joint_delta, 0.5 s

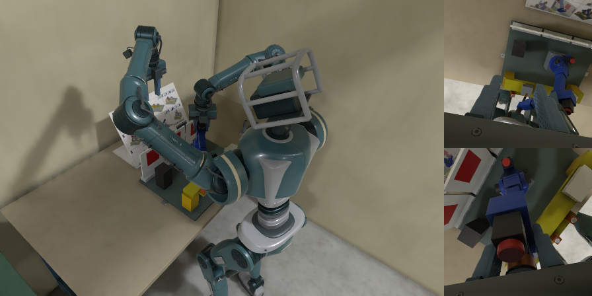R joints 133 0 -109 97 -56 76 114, 366 54 311, 15 -9 -98, -49 -87 0, 38. L joints 142 36 -112 78 -52 109 54, 441 229 488, 0 0 -100, 25 -97 -1, 44. Torso joints 413. Base. Camera -382 635 1029, 55 -52 -65, -63 -77 9

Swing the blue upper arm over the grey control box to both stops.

R512495502528482488508495 L500501500500500500500500 B500500500
